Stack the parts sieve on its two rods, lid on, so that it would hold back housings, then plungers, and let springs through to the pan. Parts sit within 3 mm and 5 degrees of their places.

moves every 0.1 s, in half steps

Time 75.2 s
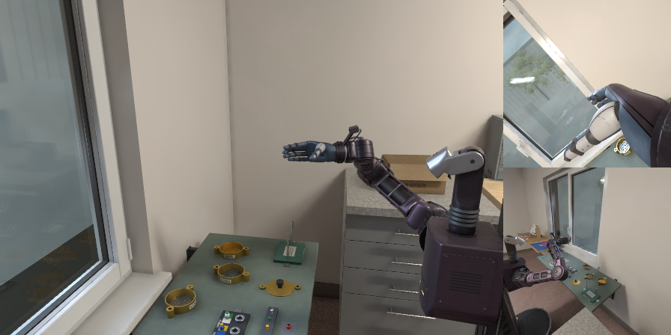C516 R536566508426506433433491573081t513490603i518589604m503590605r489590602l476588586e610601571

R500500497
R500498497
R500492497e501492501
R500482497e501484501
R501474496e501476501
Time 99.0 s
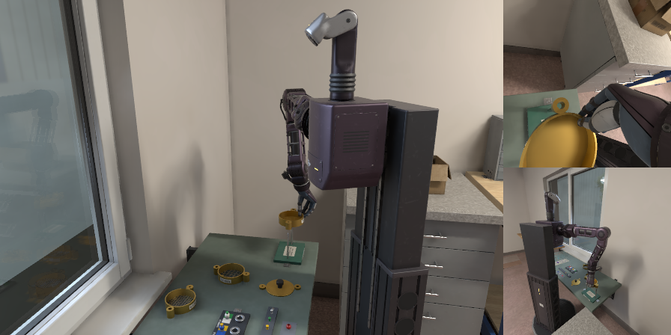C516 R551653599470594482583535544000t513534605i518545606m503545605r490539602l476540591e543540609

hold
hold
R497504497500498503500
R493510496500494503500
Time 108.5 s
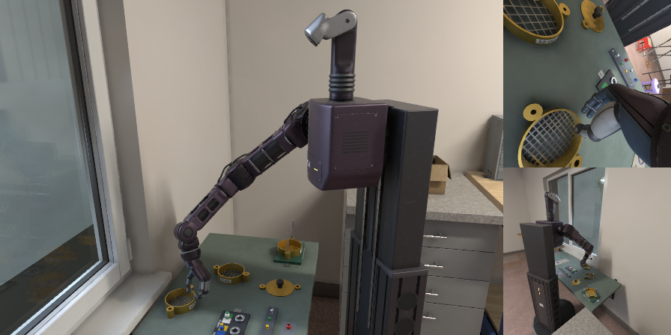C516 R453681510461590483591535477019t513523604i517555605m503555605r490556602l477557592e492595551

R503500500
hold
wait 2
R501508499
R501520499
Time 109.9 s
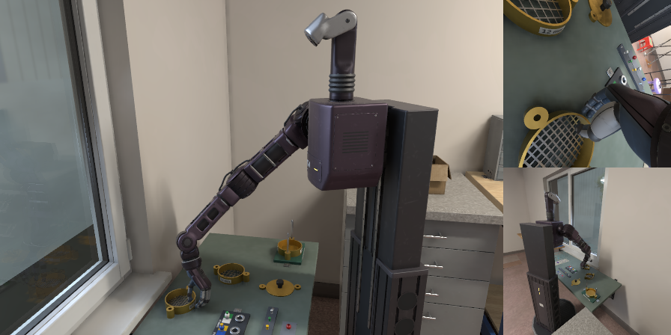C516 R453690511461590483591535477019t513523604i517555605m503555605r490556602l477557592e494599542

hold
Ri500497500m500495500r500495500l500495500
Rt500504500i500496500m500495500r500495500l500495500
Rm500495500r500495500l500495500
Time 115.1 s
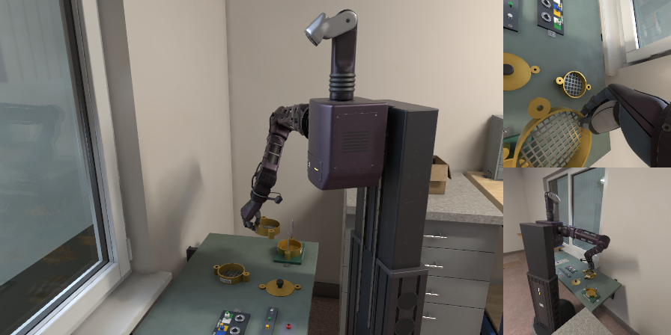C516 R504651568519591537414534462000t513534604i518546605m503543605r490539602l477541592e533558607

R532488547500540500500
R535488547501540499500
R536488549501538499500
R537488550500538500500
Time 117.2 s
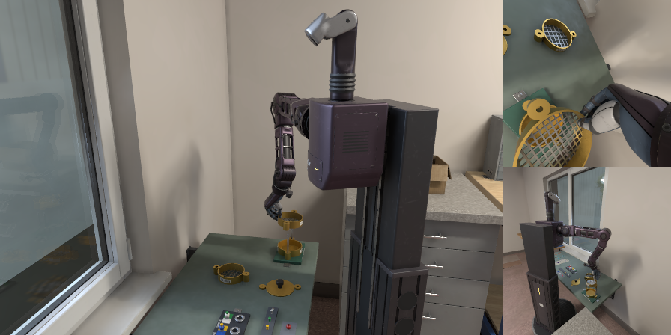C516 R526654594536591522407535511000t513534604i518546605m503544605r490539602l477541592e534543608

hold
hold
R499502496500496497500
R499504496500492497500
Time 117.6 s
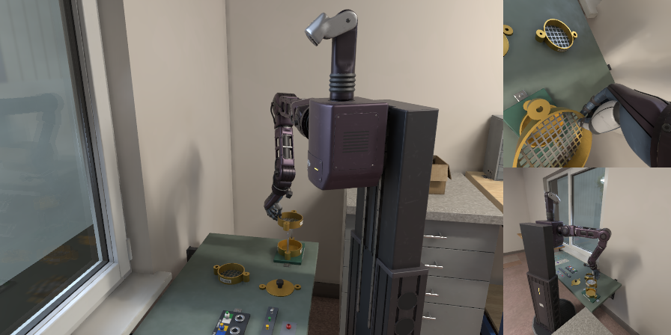C516 R526654593537590522407535509000t513534604i518546605m503544605r490539602l477541592e534543608

R499506496500486494500
R499506496500484494500
R499506496500488494500
R497506497500494497500
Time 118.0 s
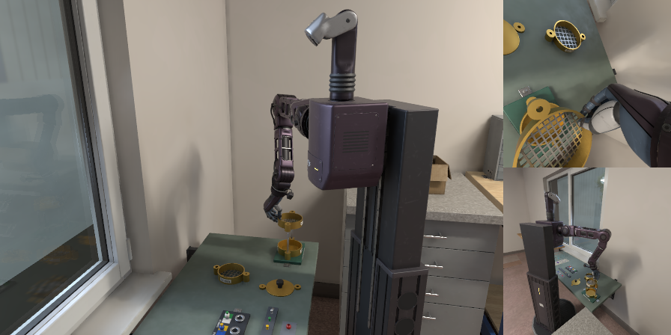C516 R526655593537589526408538501000t513534604i518546605m503544605r490539602l477541592e534545608

hold
R500502497
R500500497
hold
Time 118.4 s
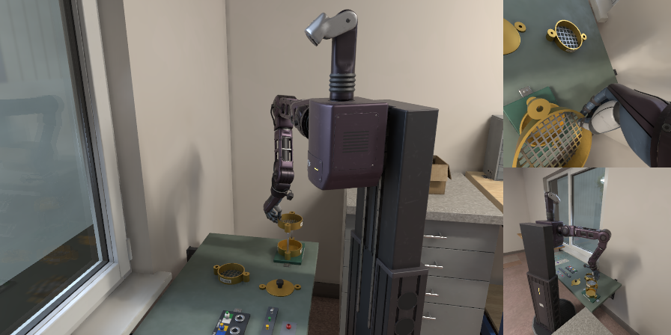C516 R526656593537589526408539500000t513534604i518546605m503544605r490539602l477541592e534546608

hold
R500506500500498497500
R500514500
R501516499
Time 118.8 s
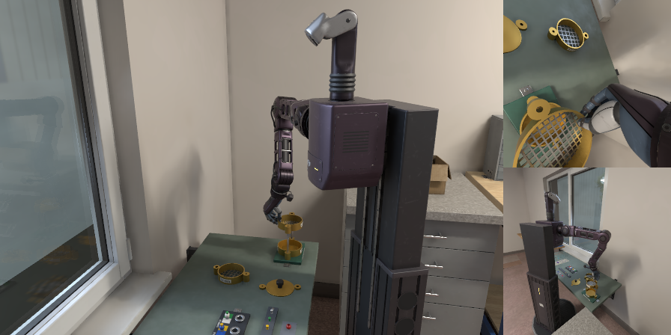C516 R526658593538589526408540499000t513534604i518546605m503544605r490539602l477541592e534547608

R501512499
R500506497
hold
hold
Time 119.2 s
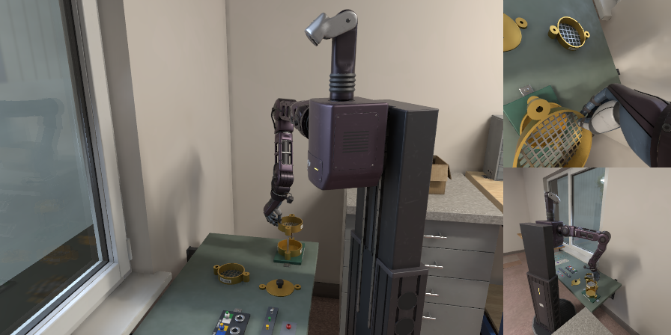C516 R526660593538589526408539499000t513534604i518546605m503544605r490539602l477541592e535549608

hold
Rt497507497i499495498
Rt498505498i499496499m501497499
Rt498504498i500497499m500498499
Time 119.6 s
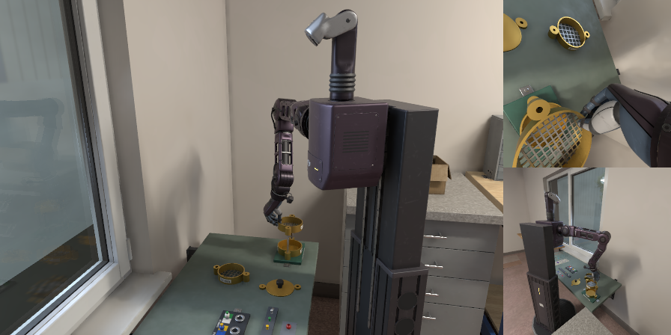C516 R526660593538589526408539499000t512532604i517546605m503544605r490539602l477541592e535549608

R499500499t499504499i500498499
R499506499t499504499m500499499
R500514497t500503499i500498500m500499500
R501522499i500499500
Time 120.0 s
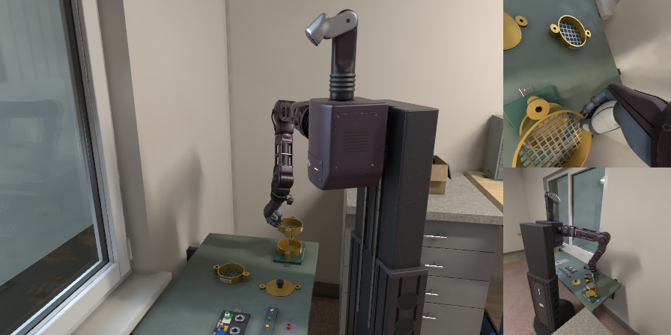C516 R526662593538589526408539499001t513532605i517546605m503544605r490539602l477541592e535550608

R499528499
R499530499
R500530497
R500530497
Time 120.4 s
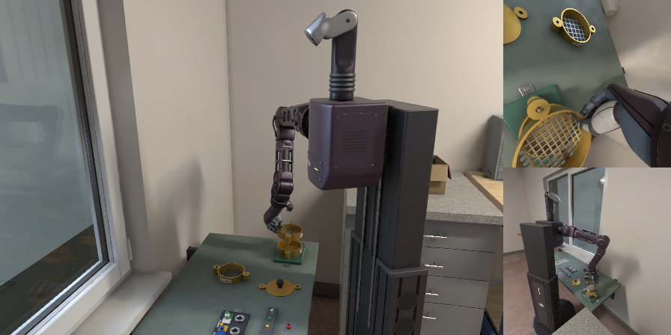C516 R526668593538589526408540499001t513532604i517547605m503544606r490539602l477541592e536557607

R499530499t499502500
R500530497
R500528497
R499528499
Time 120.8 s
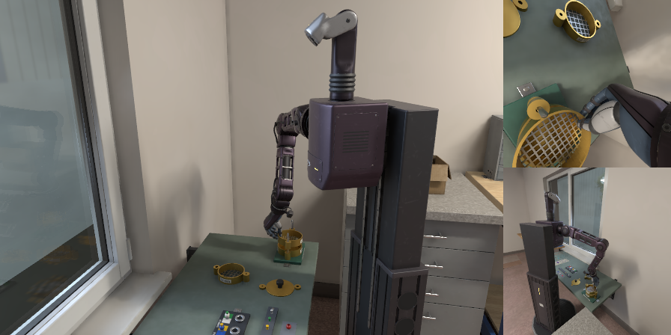C516 R526674593538589526408540499001t512532605i517547605m503544606r490539602l477541592e537563606

R499528499
R500522497t500503499
R500514497
hold
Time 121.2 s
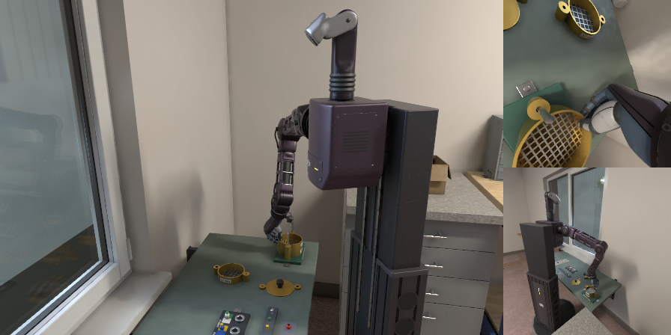C516 R526679593538589526408540499000t512532605i517546605m503543606r490539602l477541592e538568605

R499502499
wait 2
Rt500502500
Rt500501500i500499500
Rt500499500i500501500m500501500r500501500l500501500
Rt500497500i500504500m500504500r500504500l500503500
Rt500495500i500506500m500506500r500506500l499505500
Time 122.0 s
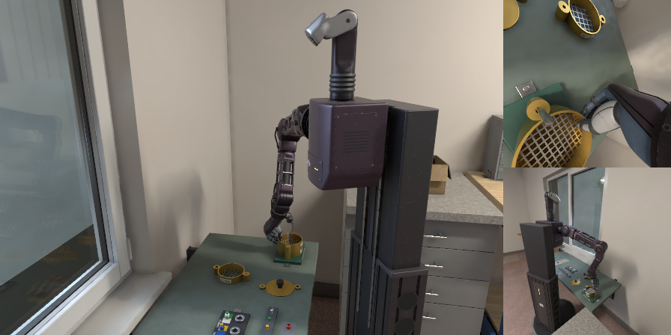C516 R526679593538589526408540499003t512530605i517547605m503544605r490540602l477542592e538568605

Rt500494499i500508500m500510500r500512500l499513500
Ri500504500l500511500
Rt500498499i500502500r500508500l501507500
Rm500501500r500504500l501503500
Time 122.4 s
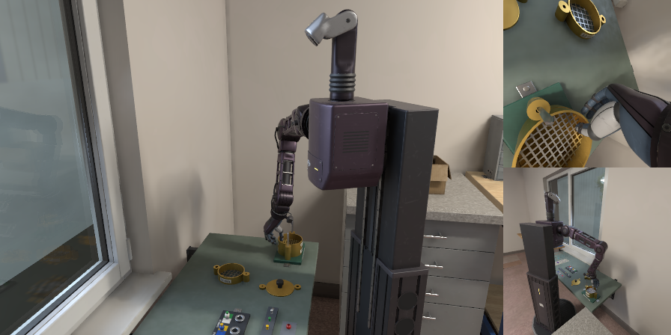C516 R526680593538589526408540499016t512525604i517553605m503554605r490552602l476554592e538568605

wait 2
Rl500501500
hold
R499496499t500499500i500502500m500501500r500502500l500502500
R499484499
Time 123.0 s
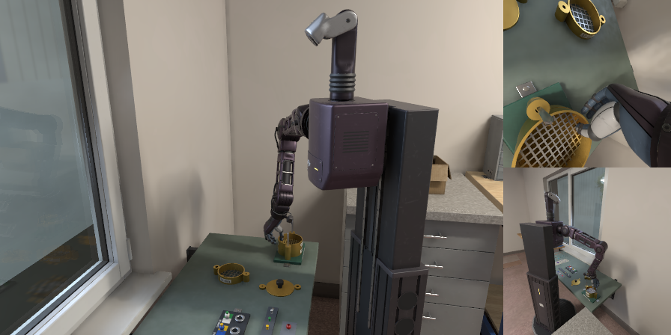C516 R526679593538589526408540499017t512525604i517554605m503554605r490554602l477556592e538568605

R500468497i500501500
R500442497
R497424494500498500500
R483430483500492500500
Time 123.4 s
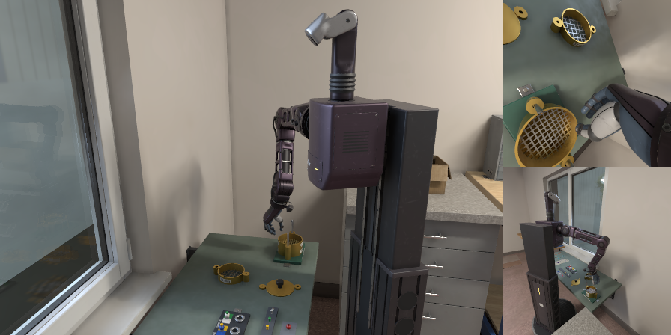C516 R525666593537589527408539498018t512524604i517555605m503555605r490556602l477557592e536558607

R467450466500486500500
R448472450500476500500
R437490438500468500500
R434502433501464501500
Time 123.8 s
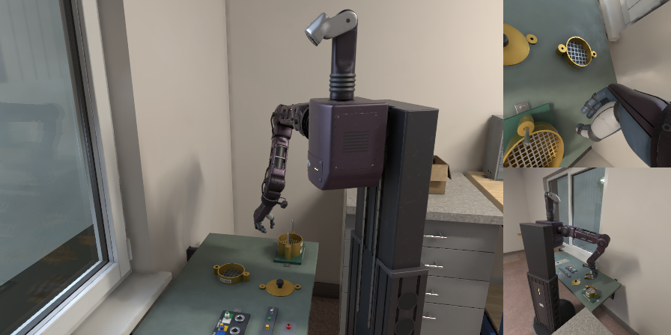C516 R514661582531589534410539481018t512524604i517555605m503555605r490556602l477557592e535555607

R436508431500462503500
R436510431499462501500
R437512433499462501500e480552483
R439514434500462503500e475550480
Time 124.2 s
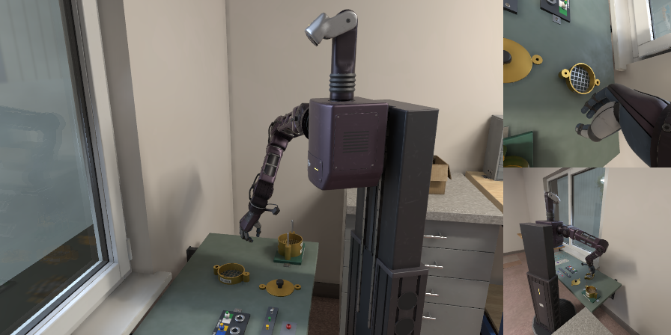C516 R501664568520589540418538457018t512524604i517555605m503555605r490556602l477557592e533567604

R440516436500462503500
R441518437499462501500
R443518438499462501500
R444520440499462501500
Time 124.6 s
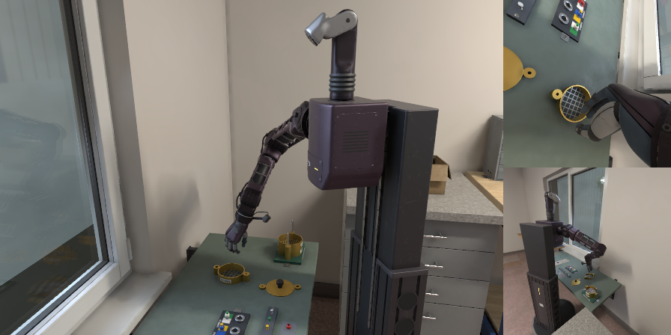C516 R489667557509590543431537438018t512524604i517555605m503555605r490556602l477557592e527577599

R446524441499464501500
R447530443499466501500
R448536447499470501500
R460542461499480501500
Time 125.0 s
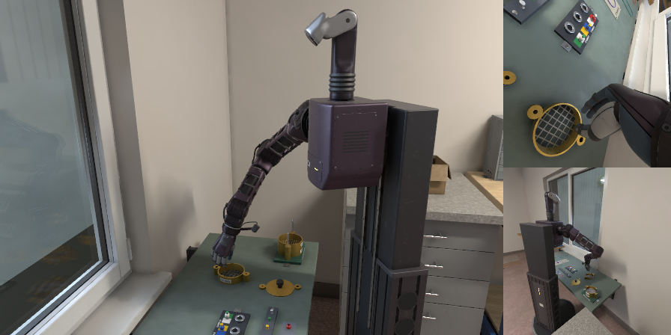C516 R476675544497590543450536421018t512524604i517555605m503555605r490556602l477557592e519586590

R475542477
R490532490
R499520496
R501510499
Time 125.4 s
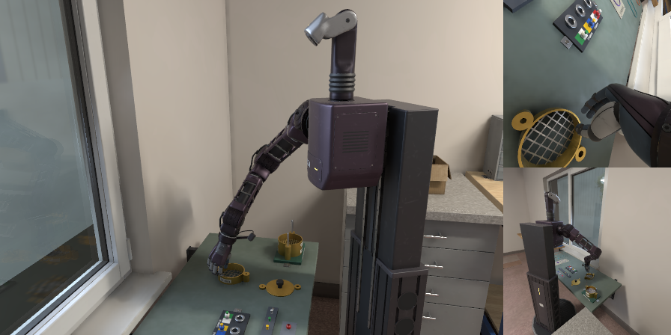C516 R474681542496590543451535420018t512524604i517555605m503555605r490556602l477557592e517591585

R501506499
hold
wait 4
R501500501
hold
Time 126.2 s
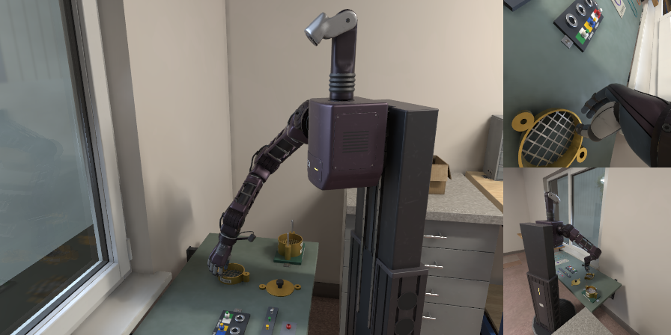C516 R474682542496590543451535420018t512524604i517555605m503555605r490556602l477557592e517592585

hold
hold
R501510499
R500522500
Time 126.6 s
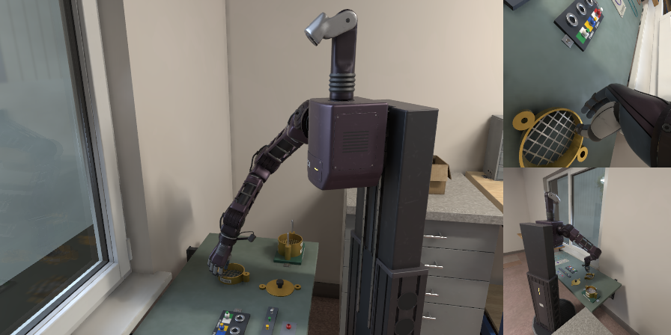C516 R474682542496590543451535420018t512524604i517555605m503555605r490556602l477557592e517592584

R500532500
R499534499
R500528497
R501518499
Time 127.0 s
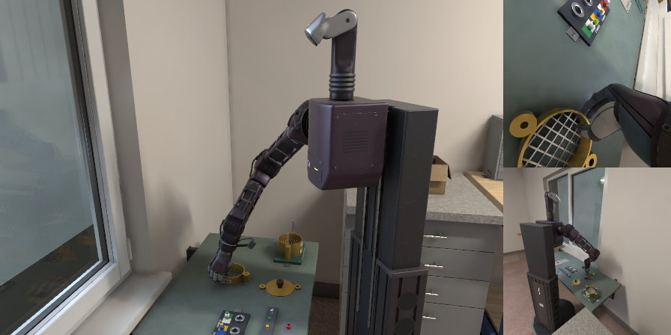C516 R474689542496590543451535420018t512524604i517555605m503555605r490556602l477557592e517596581

hold
hold
hold
Rt500504500i500496500m500495500r500495500l500495500
hold
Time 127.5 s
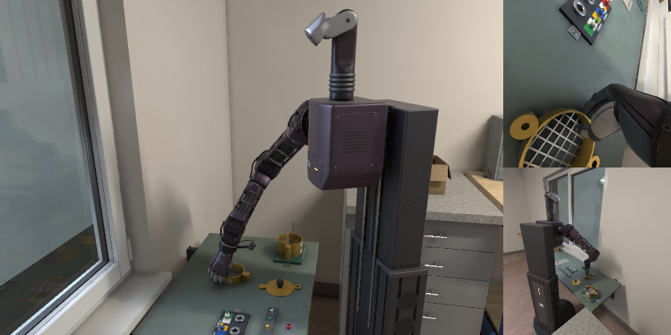C516 R474690543496590543451535420017t512524604i517554605m503554605r490555602l477556592e517596581

Ri500496500m500495500r500495500l500495500
Rt500503500i500495500m500494500r500495500l500495500
Rt500503500m500494500r500495500l500495500
Rt500503501i500495500m500494500r500495500l500494500
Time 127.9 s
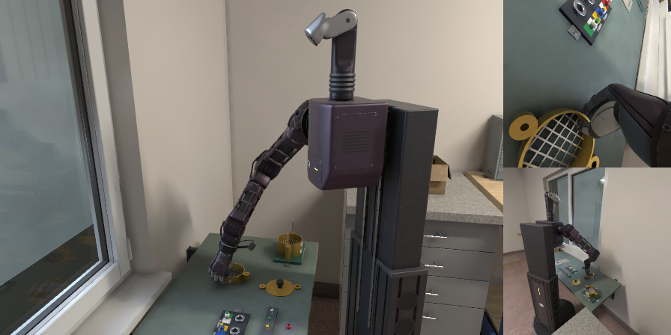C516 R474690543496590543451535420006t512529604i517549605m503546606r490548602l476549592e517596581

Rt500503500i500495500m501495499r500495500l500495500
Rt500504500i500495500r500496500
Rt500504500i500496500m500499500
Rt501505498i500498498m500498499r500495500l501495500
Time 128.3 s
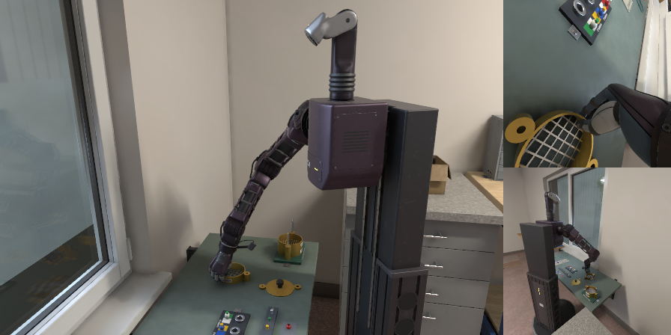C516 R474690543496590543451535420001t512530605i518545606m504543606r490543602l476544592e517596581

Rt501510497i500496498m500497499
Rt501512495i500495497m500496498
R500500497
R500496497t501511496i499493498
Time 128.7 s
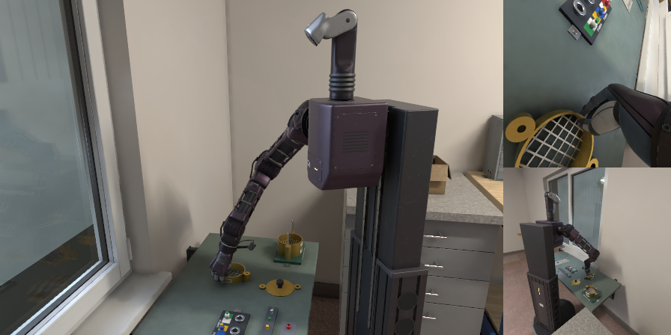C516 R474690542496590543451535420000t513532604i518545605m503542605r489539602l477540592e517596580

R500486497
R501472499m501496498
R501456499
R501436499
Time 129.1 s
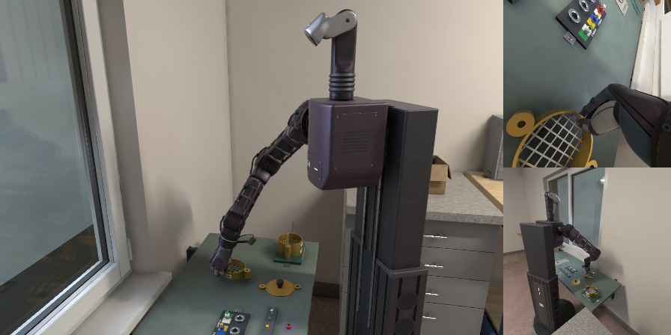C516 R474685542495590542451535420000t513532604i518545606m504542605r489539602l477540592e517594583

R500416500
R500404497
R500396497
R501400499
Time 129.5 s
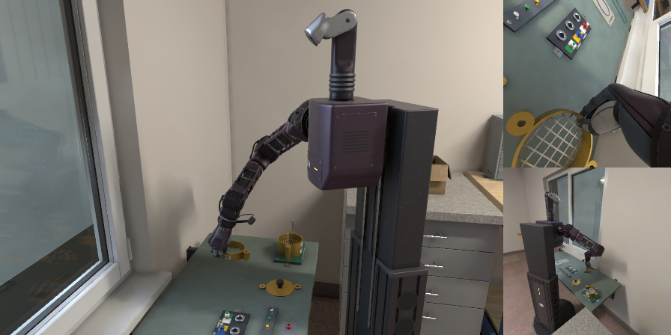C516 R474666542495590542451535420000t513532604i518545606m504542605r490539602l477540592e517584591

R501404499
R500424497e495456521
R500446497
R501470499
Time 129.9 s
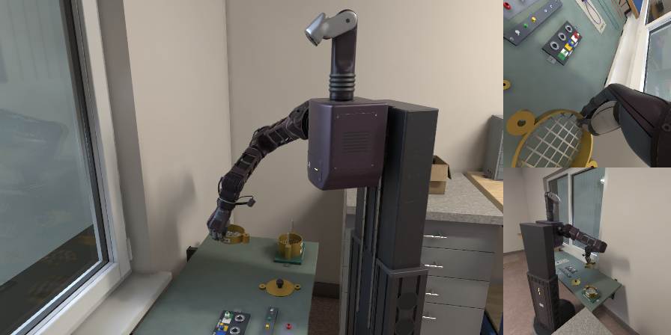C516 R474648542495590542451535420000t513532604i518544606m504542605r489539602l477540592e517575596

R501488499
Rt499511496m500497499
hold
hold
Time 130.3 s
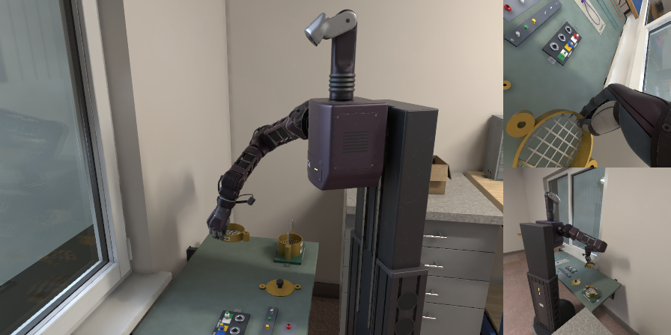C516 R474648542495590542451535420000t513532604i518544606m504542605r489539602l477540592e517574596

hold
hold
R500500497
hold
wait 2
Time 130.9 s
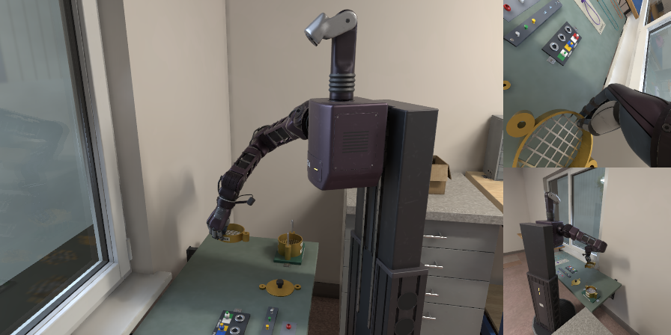C516 R474648542496590542451535420000t513532604i518544606m503542606r489539602l477540592e517574596

B498501496
B491502484
B481504467
B471506452
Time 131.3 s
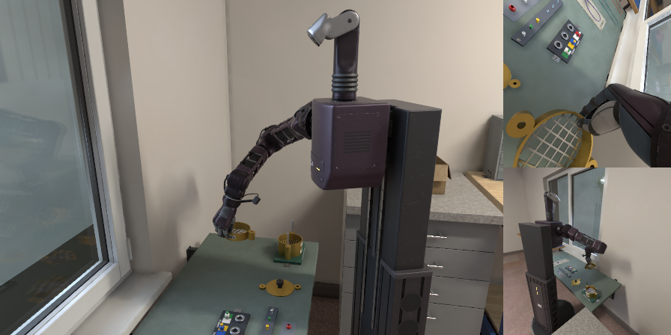C516 R479648546498590543447535423000t513532604i518544606m503542606r489539602l477540592e525574598

B464508440
B460510433
B459511430
B461510433
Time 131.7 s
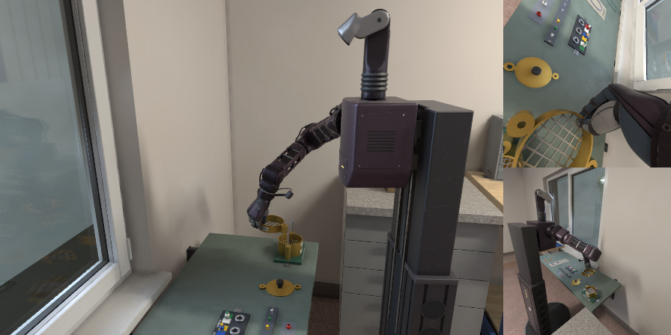C516 R513648563507590542432535436000t513532604i518544606m503542606r489539602l477540592e562574604

B466508441
B473506453
B482504469
R494502500 B492502486
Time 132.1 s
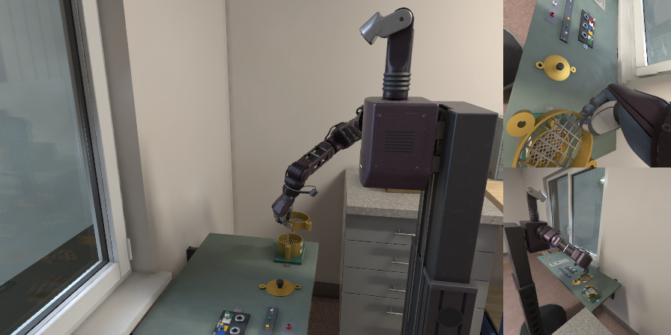C516 R533648569511590541424535445000t513532604i518544606m503542606r490539602l477540592e590574603

hold
hold
hold
hold
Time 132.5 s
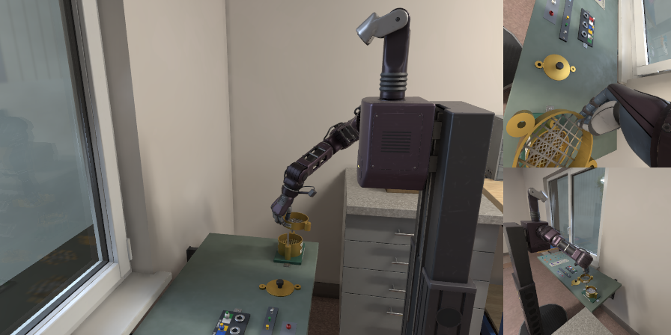C516 R531648569512590541424535445000t513532604i518544606m503542606r489539602l477540592e591574603

hold
hold
hold
Rt498510497i500492497
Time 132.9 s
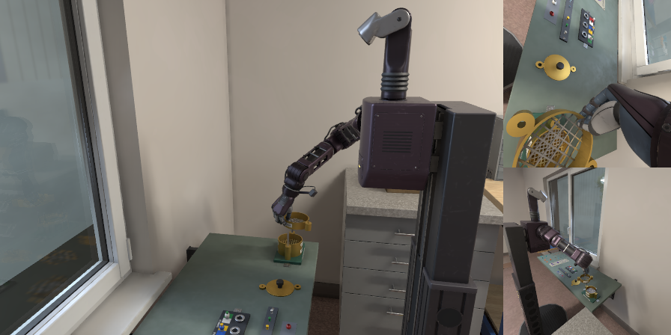C516 R532648569512590541424535445000t513532604i518544606m503542606r489539602l477540592e591574603

hold
hold
R499498504500504500500
R496498510500508500500t500512496i498494497
